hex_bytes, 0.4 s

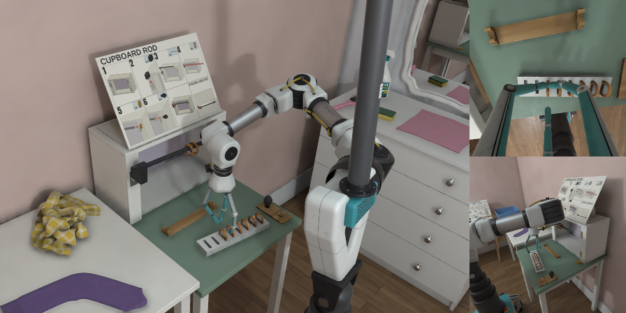R 19 1057 1226, 0 100 0, 99 0 12, 36, tips 0 -7 199, 5 4 199, -52 31 200. Base. Camera 1133, 4 54 84, 100 -7 0

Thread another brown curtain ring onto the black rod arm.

8157F88E9800800800CAF800800800800800800800800800800800800
